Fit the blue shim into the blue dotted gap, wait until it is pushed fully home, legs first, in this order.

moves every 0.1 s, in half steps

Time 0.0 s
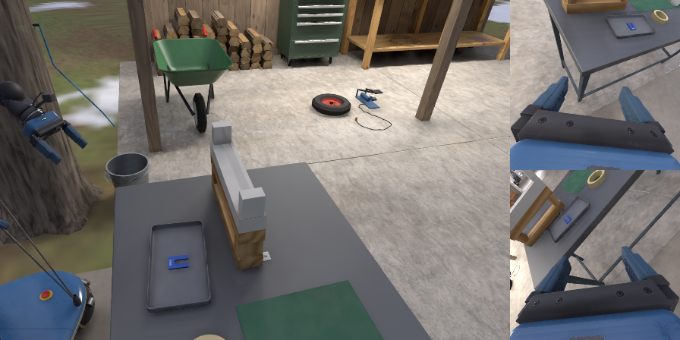C536 R366655380582556493470533410094e241603390 L371656473572563471468493405094e250612499

hold
B502497503
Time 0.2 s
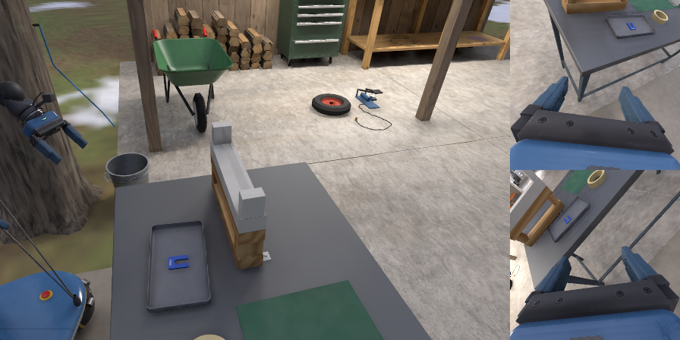C536 R366655380582556493470533410094e241603390 L371656473572563471468493405094e250612499

B507488509
B514476518
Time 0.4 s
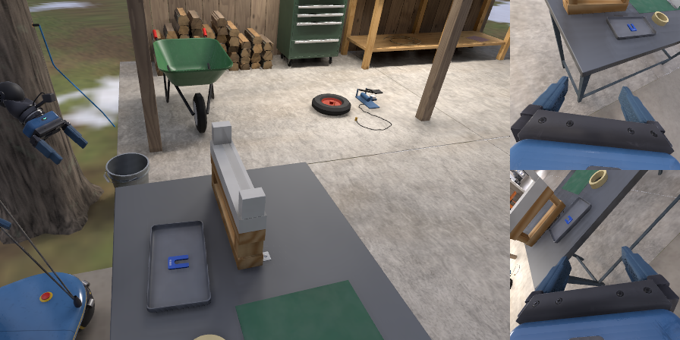C536 R369654379583556494472532410094e243603388 L372655472573563472470493405094e251612496

B521466526
B526458532
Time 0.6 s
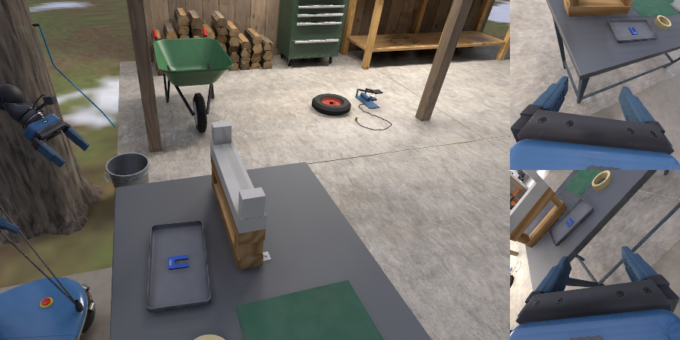C536 R377654375583556498476532409094e249603379 L376655468574563476474493404094e253612488

B530452536
B532449539
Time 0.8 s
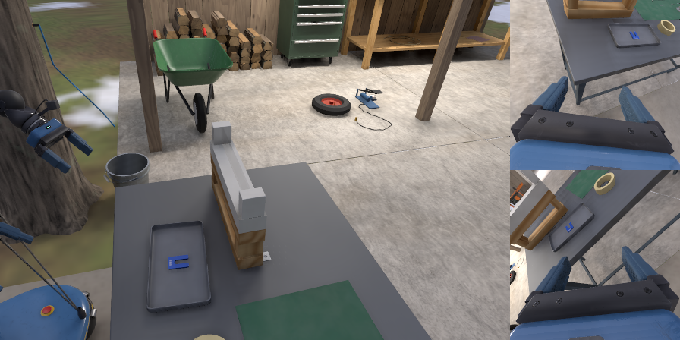C536 R385655370583556502480533408094e259603367 L380656463575563479479493403094e257612476

B532450539
B530454537
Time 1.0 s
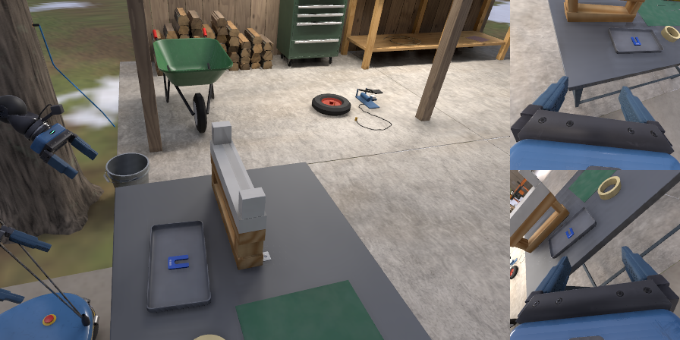C536 R400655364582556508487533406094e271603355 L388656456576563485486493401094e262612463

B526460532
B520467526
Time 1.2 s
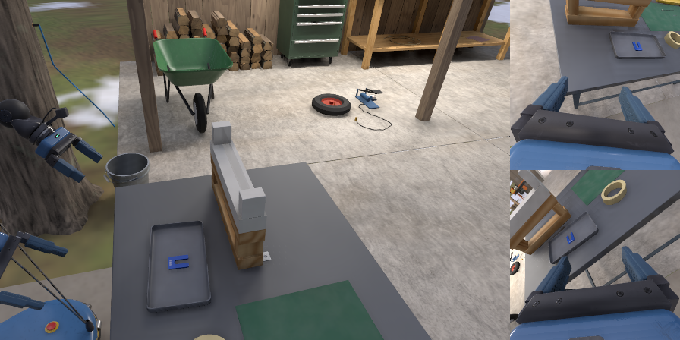C536 R409655362582557512491533406094e282603346 L393656453576563489491493401094e267612453

B514477518
B507488510
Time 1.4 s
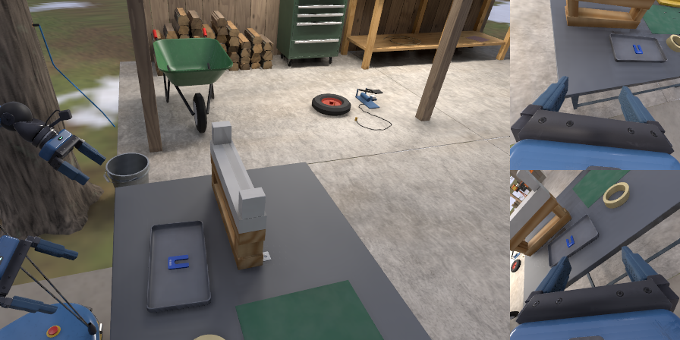C536 R414655360581557514493533406094e288603340 L396656451577564491493493400094e270612447

hold
hold
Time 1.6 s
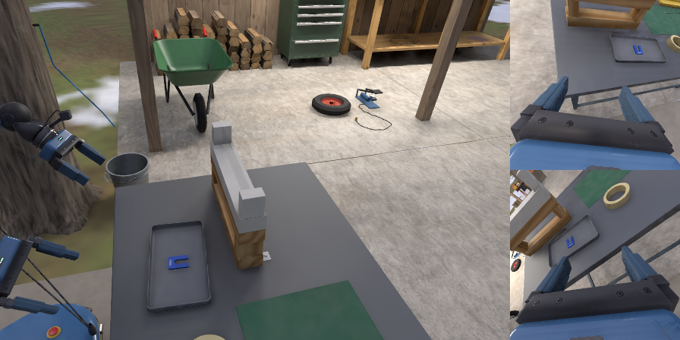C536 R414655360581557514493533406094e289603339 L395656452577563491493493400094e271612446

hold
hold
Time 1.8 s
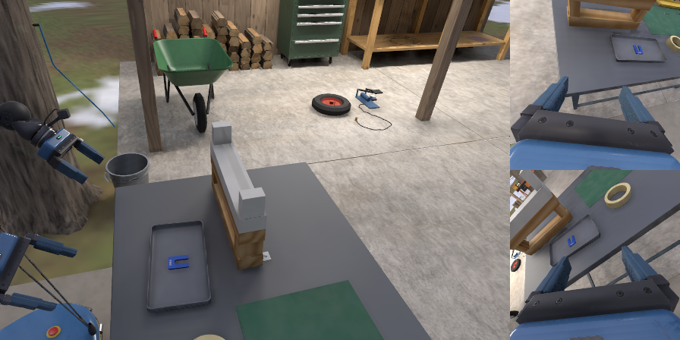C536 R413655361582556514494532406094e289603339 L394656453577563490493493400094e271612447

hold
R506502497500500500464
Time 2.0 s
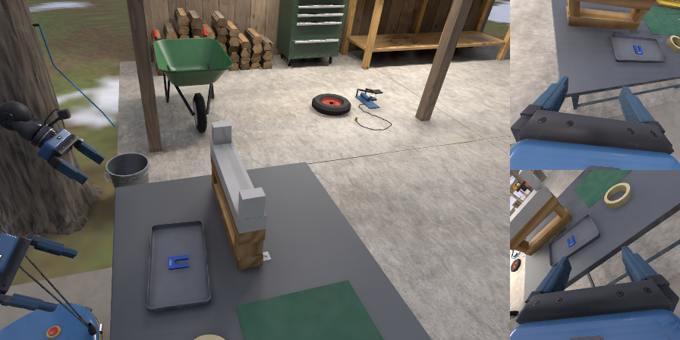C536 R413655361581556514493533406094e289603339 L395656452577563490493493400094e270612447

R511502506499498502500
R518504518496496503500
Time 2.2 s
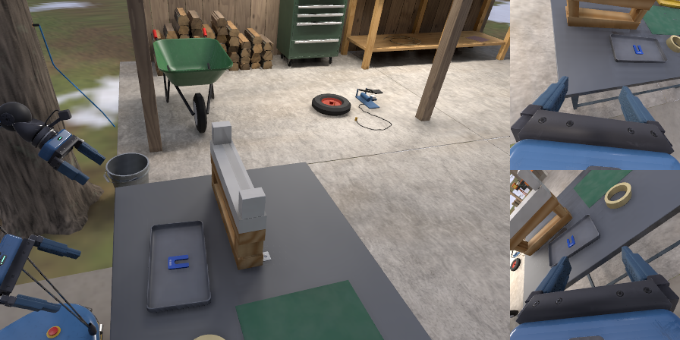C536 R415655361581557514494532405094e290604339 L395656452577563491493493400094e271612446

R533510535491492504500
R552514547488488505500
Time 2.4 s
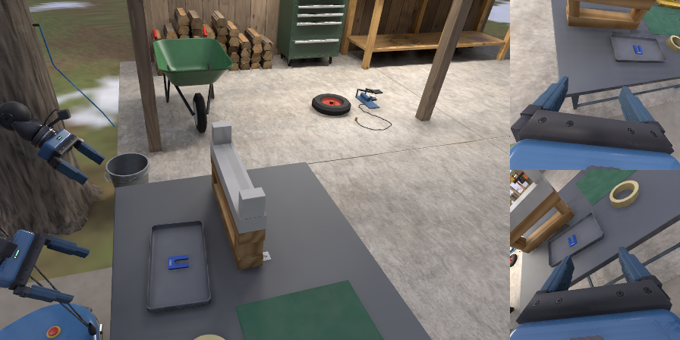C536 R419657366579559515497528404076e296607335 L394656452577563490493493400094e271612446

R569520558486486506500
R579522566485484508500
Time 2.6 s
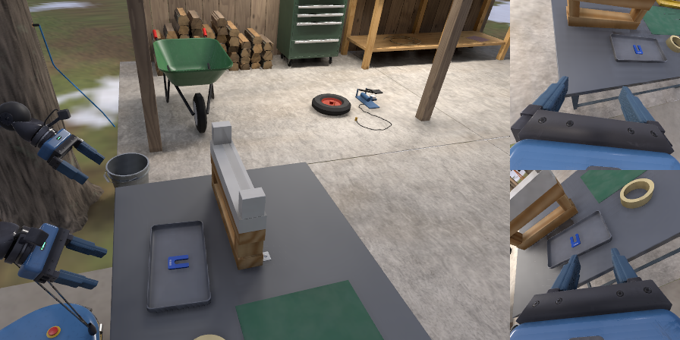C536 R428659373577562516502522403058e306613334 L394656452577563490493493400094e271612446

R580522566482484509500
R578524567483484507500
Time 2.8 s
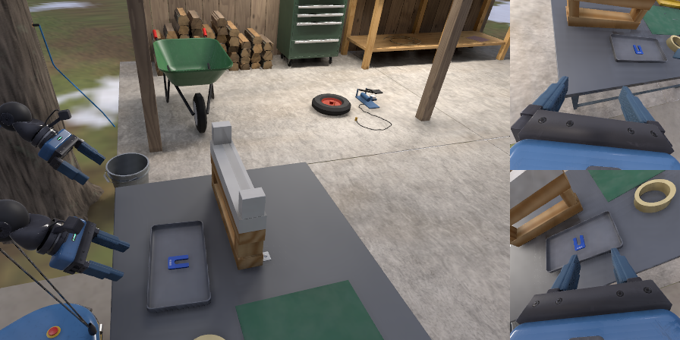C536 R437662380574565516508516402058e318619336 L395656452577563491493493400094e271612446

R575528568483486507500
R572530565482488504500
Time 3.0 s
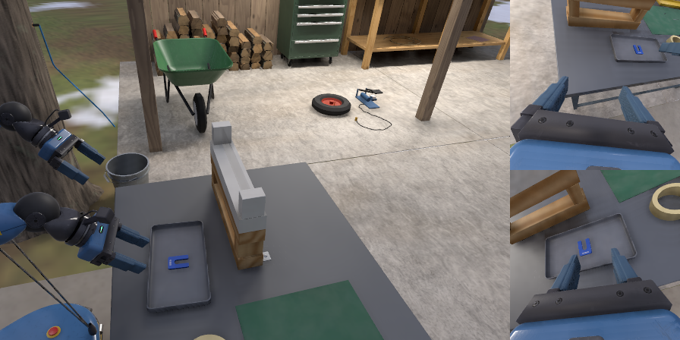C536 R446665387572568515512509401058e330623340 L395656452577563491493493400094e271612446

R565530556485488503500
R556530545487490504500
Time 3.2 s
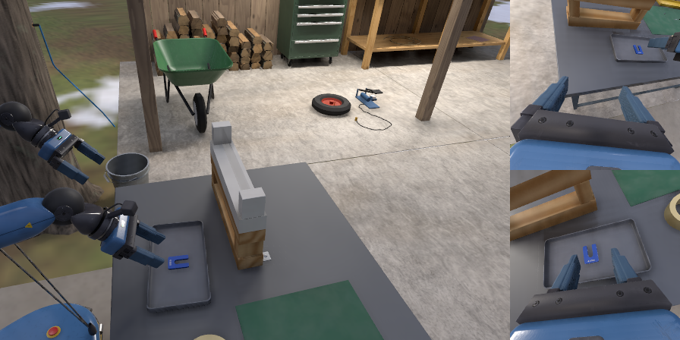C536 R453669393570570514516504401058e340625345 L395656452577563490493493400094e271612447

R538522531492494503500
R524512519495496502500
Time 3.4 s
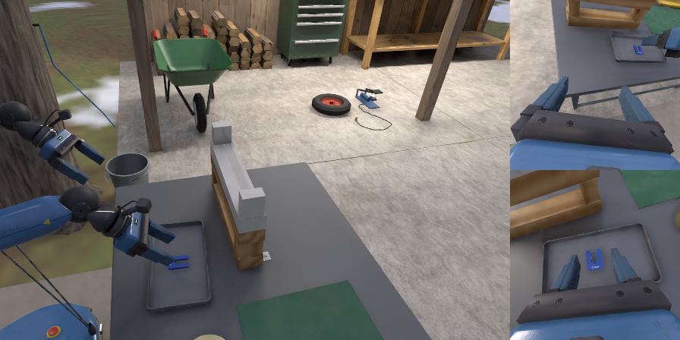C536 R457671396569571514518501402058e346625348 L395656452577563490493493400094e271612447

R509506509
hold
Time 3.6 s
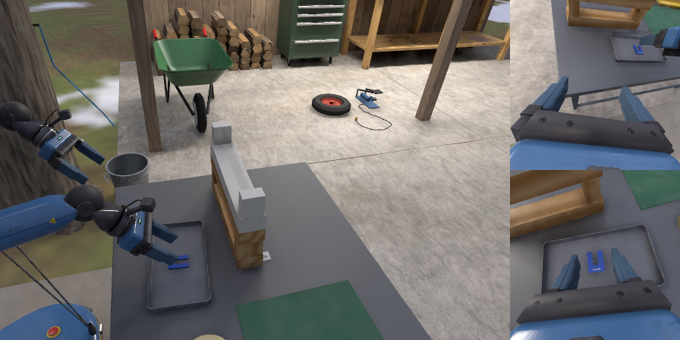C536 R458672397569571513519500402058e348625349 L395656452577563490493493400094e271612446

R498498499
hold
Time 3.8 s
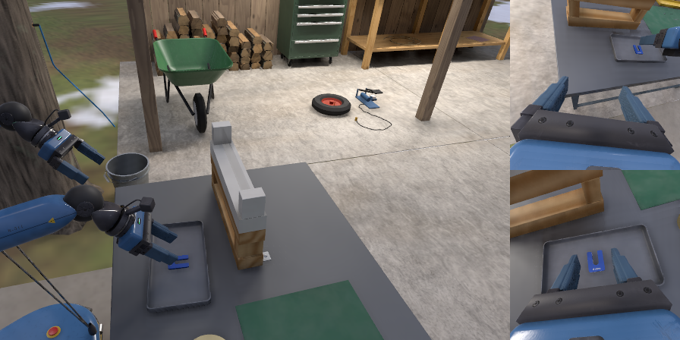C536 R457671397569571513519500402058e348625349 L395656452577563490493493400094e271612446

R500502500
R502510501
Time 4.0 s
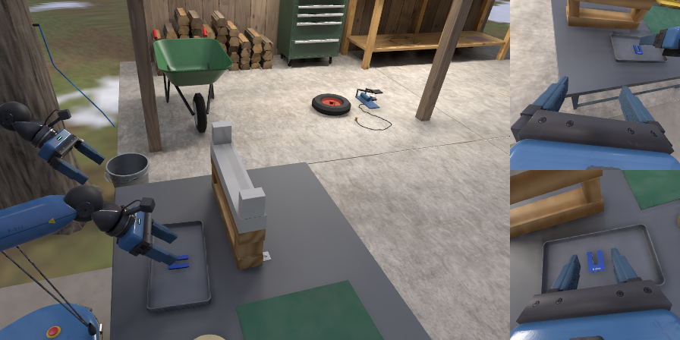C536 R457672397569571513519500402058e348625349 L395656452577563490493493400094e271612446

R501518503
R498528504
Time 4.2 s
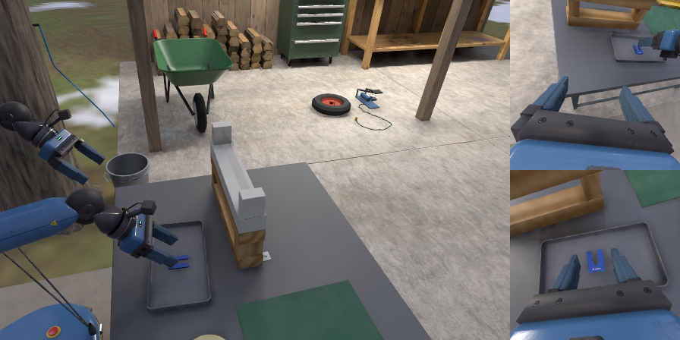C536 R458674397569571513519500402058e348625350 L395656452577563490493493400094e271612446

R495536504499500497500
R498532504
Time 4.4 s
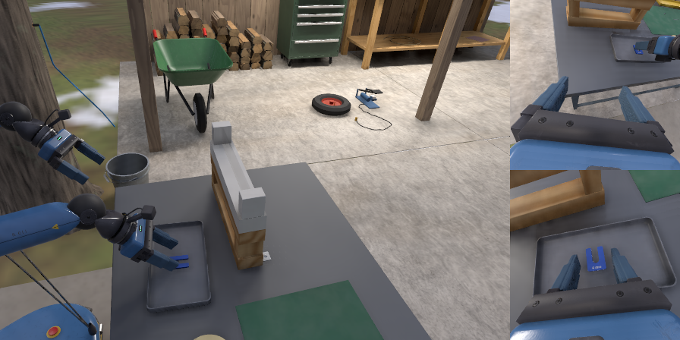C536 R457679398570570513519500402058e348625350 L395656452577563490493493400094e271612446

R499524502
R500516500
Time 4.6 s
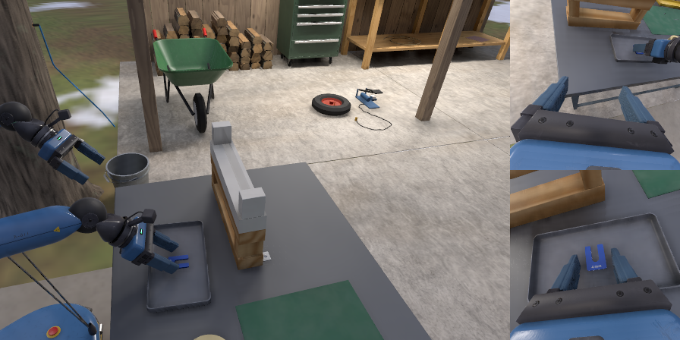C536 R457681398570570513519500402058e349625350 L395656452577563490493493400094e271612446

R500510500
hold
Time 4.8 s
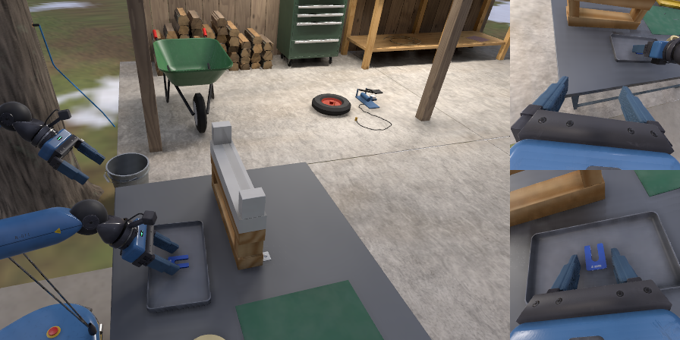C536 R457682398570570513519500402058e349625350 L395656452577563490493493400094e271612446

hold
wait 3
R497500501
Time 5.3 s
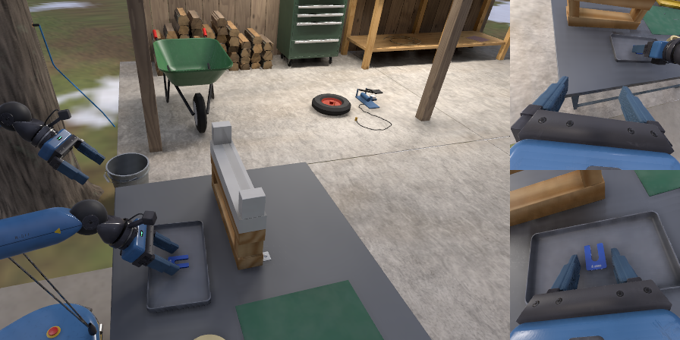C536 R457682398570570513519500402058e349625350 L395656452577563490493493400094e271612446

hold
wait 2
R500498500500500500468
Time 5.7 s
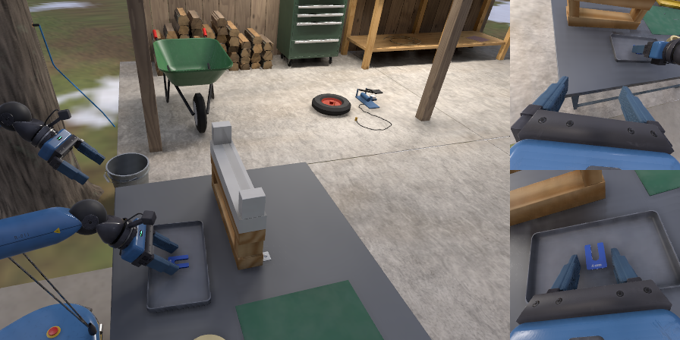C536 R457682398570570513519500402058e349625350 L395656452577563490493493400094e271612446

hold
R500500500
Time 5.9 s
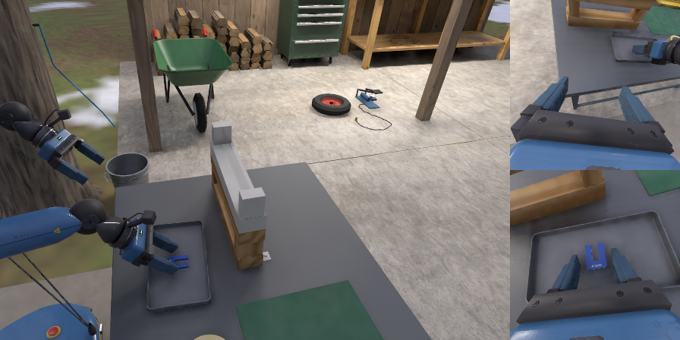C536 R457682398570570513519500402058e349625350 L395656452577563490493493400094e271612446

hold
hold
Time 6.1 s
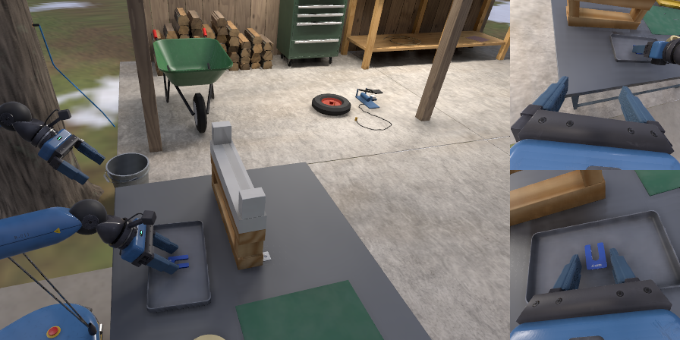C536 R457682398570570513519500402047e349625350 L395656452577563490493493400094e271612446

hold
hold
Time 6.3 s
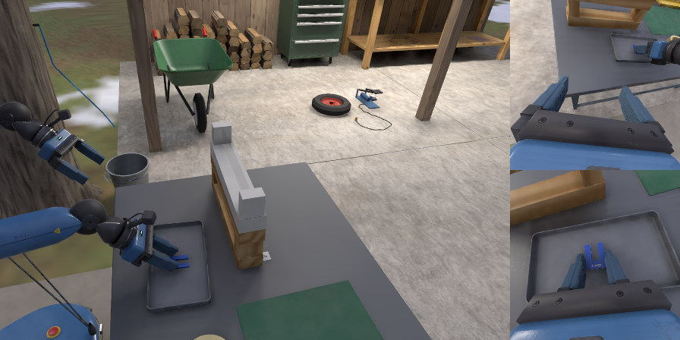C536 R457682398570570513519500402037e349625350 L395656452577563490493493400094e271612446

hold
R500496500
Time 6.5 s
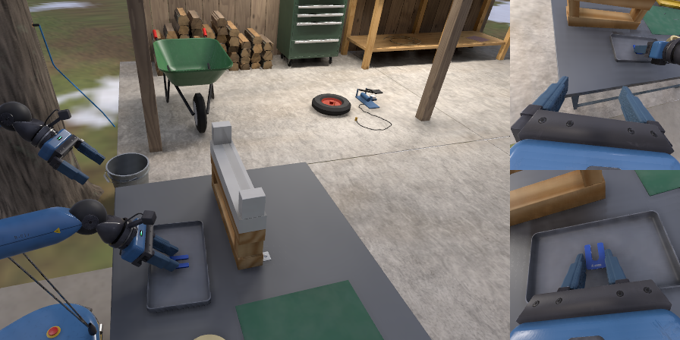C536 R457682398570570513519500402037e349625350 L395656452577563490493493400094e271612446

R500490500
R500478500
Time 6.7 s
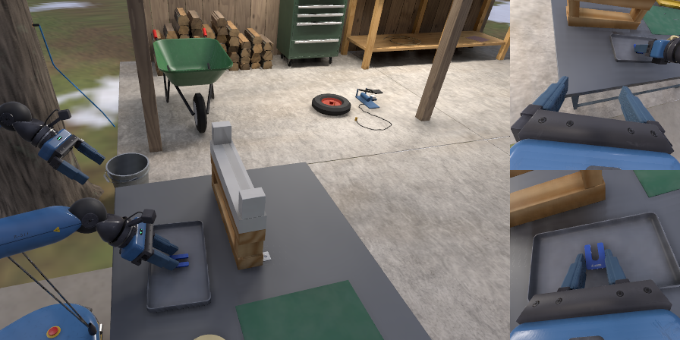C536 R457680398570570513519500402037e349625350 L395656452577563490493493400094e271612446

R498462504
R494444511498500499500
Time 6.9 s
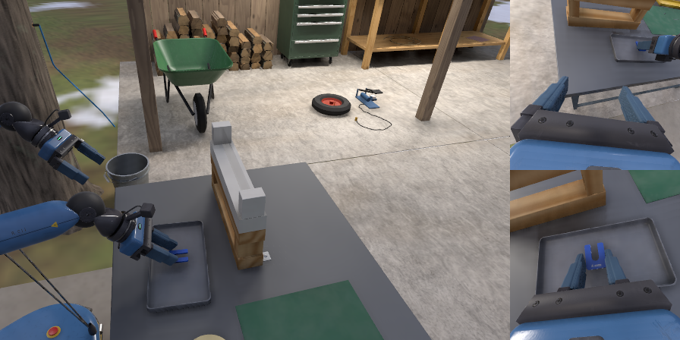C536 R457675399570570513519499402037e348625350 L395656452577563490493493400094e271612446

R491428518496502498500
R487418525496502498500
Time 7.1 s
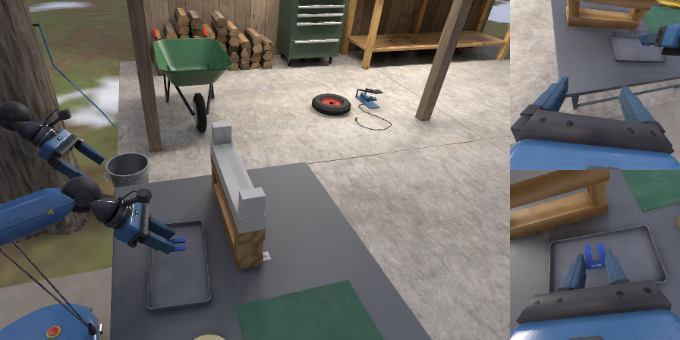C536 R455667401571570511518498402037e348625349 L395656452577563490493493400094e271612446

R486412531496504498500
R483410536497504496500
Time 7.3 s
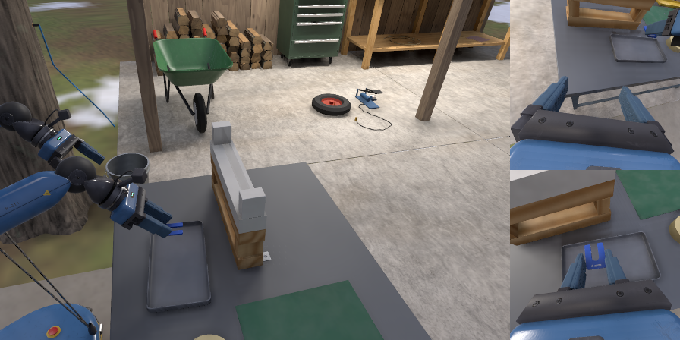C536 R454656405571569509517496401037e349625350 L395656452577563490493493400094e271612446

R482412536497506496500
R483410536497508496500
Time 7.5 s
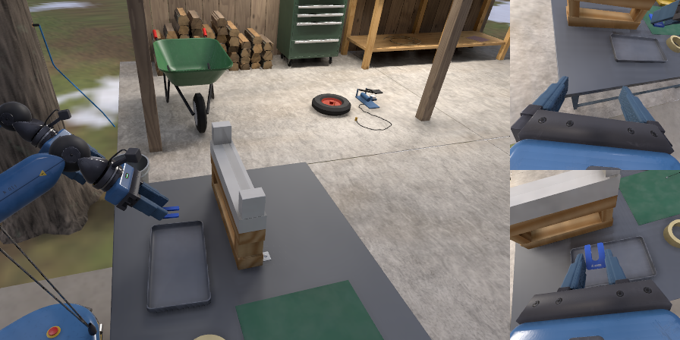C536 R452647409573568507514495401037e350625352 L395656452577563490493493400094e271612446

R482410538499508497500
R482410538501508498500
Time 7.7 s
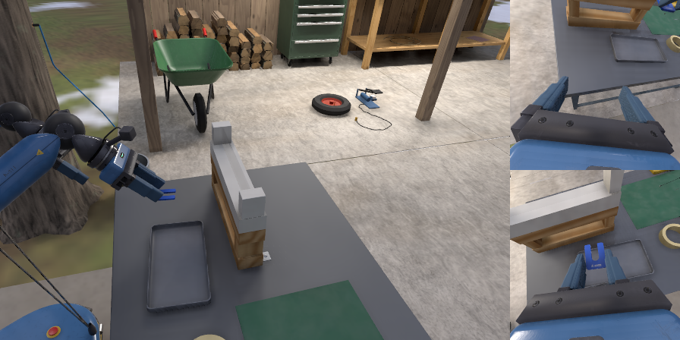C536 R449637413573568505511495401037e353625355 L395656452577563490493493400094e271612446

R482410538505510498500
R482416536505510498500
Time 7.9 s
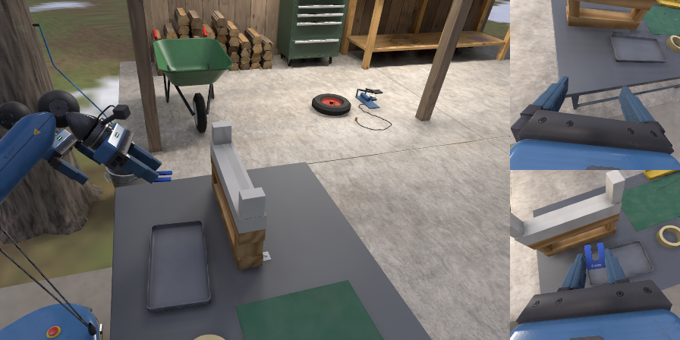C536 R447627417574567504507497400037e357624360 L395656452577563490493493400094e271612446

R484426530504510500500
R488442523504508500500
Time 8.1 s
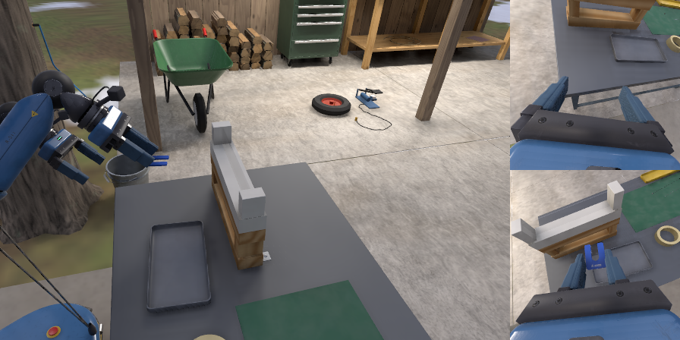C536 R446619420574567502504499400037e360623365 L395656452577563490493493400094e271612446

R494462517504504502500
R497478510502502501500
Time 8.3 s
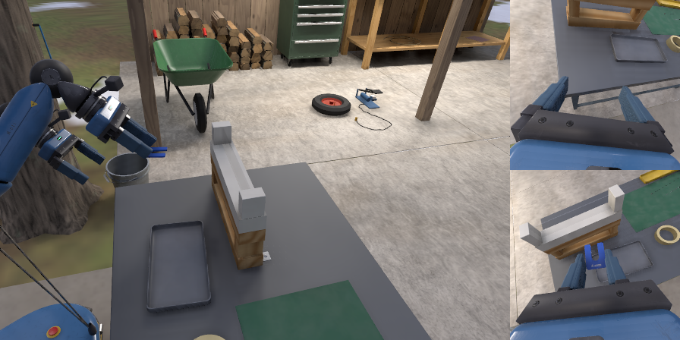C536 R445616422574567502502500400037e362622368 L395656452577563490493493400094e271612446

hold
hold
hold
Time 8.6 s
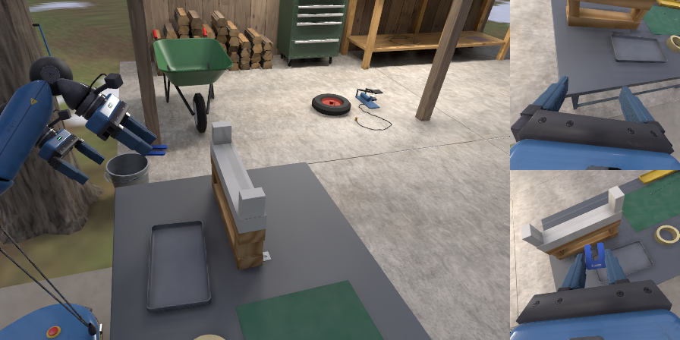C536 R445615422574567502502500400037e363622369 L395656452577563490493493400094e271612446

B500501499
B499503497
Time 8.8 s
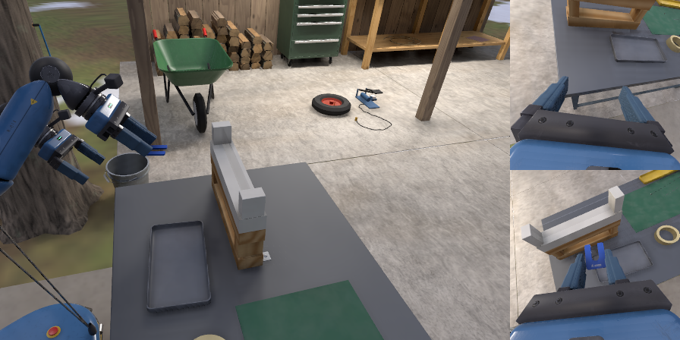C536 R445615422574567502502500400037e362622369 L395656452577563490493493400094e271612447

B499506494
B498510490
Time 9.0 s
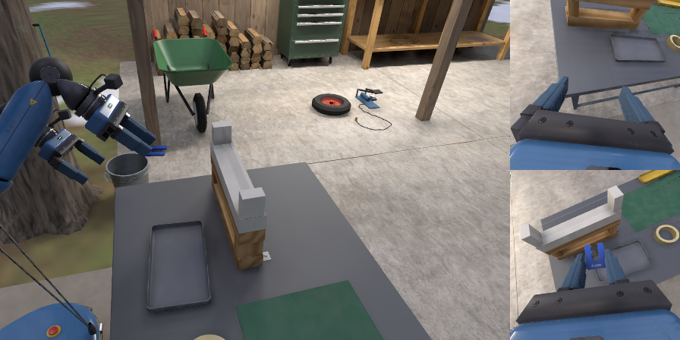C536 R445615422574567501501500400037e362622370 L395656452577563490492493401094e270612448

B498513486
B497515482
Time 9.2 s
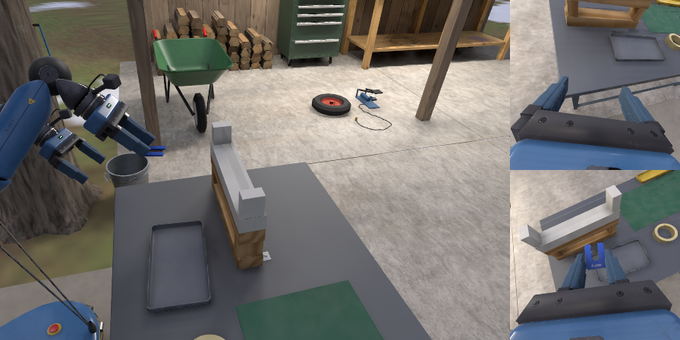C536 R444615421574567500500500400037e360622371 L395656453577563489491493401094e270612452

B497518479
B496522476
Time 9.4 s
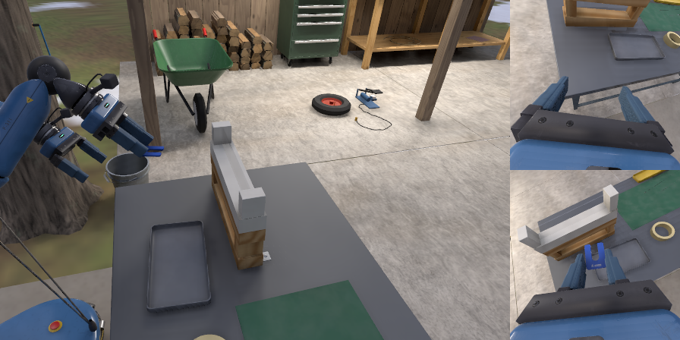C536 R443615421574567498497500400037e357622373 L394656454576563486488493401094e270612457

B496524472
B496526469
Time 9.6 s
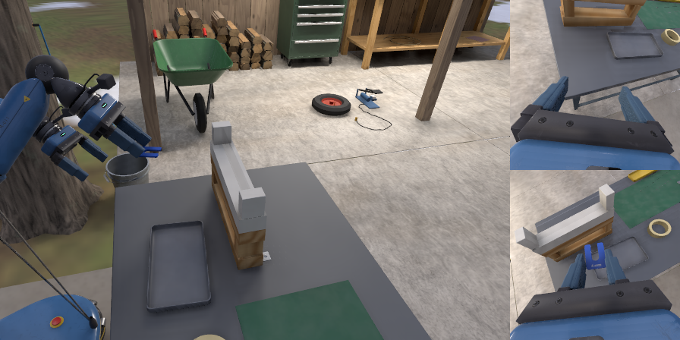C536 R442615420574567494492500400037e354622376 L395656455575563482483493402094e271612463

B496530466
B495533463
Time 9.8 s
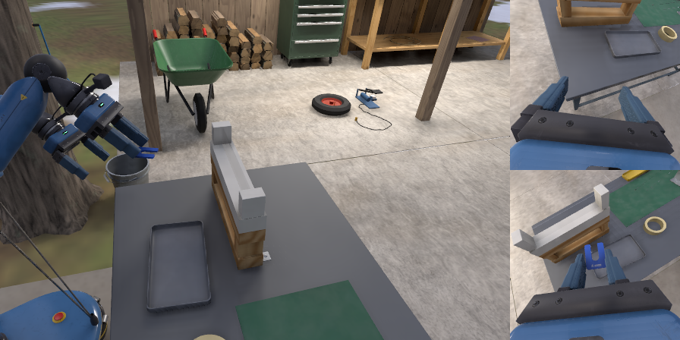C536 R440615419573567490486500401037e350622380 L395656457574563479478493403094e271612471

B494535461
B494536458
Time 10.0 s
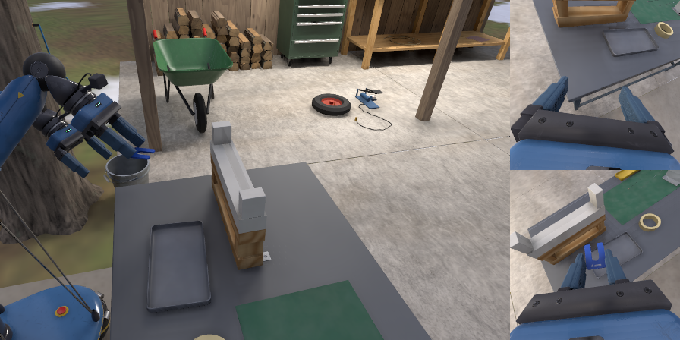C536 R438615419573567486480500402037e345622385 L395656459573563474472493404094e273612481

B495539455
B494541453
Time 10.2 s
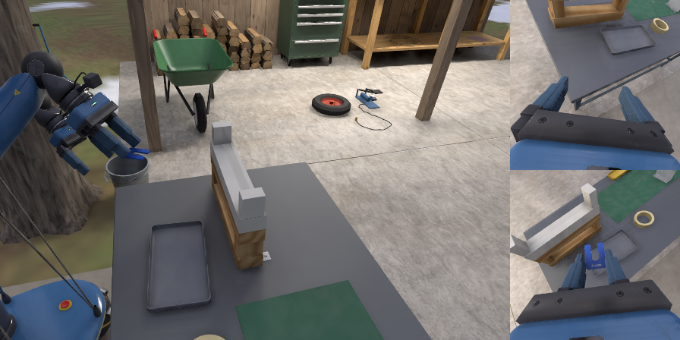C536 R435615418572567481474500404037e341622391 L395656461571563469465493406094e275612491

B494543451
B494545449
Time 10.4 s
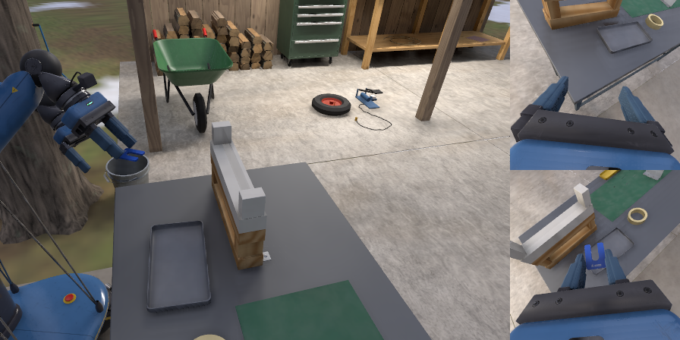C536 R433615417570567475466500406037e336622397 L396656464568563464458493409094e278612503

B494547447
B493548446
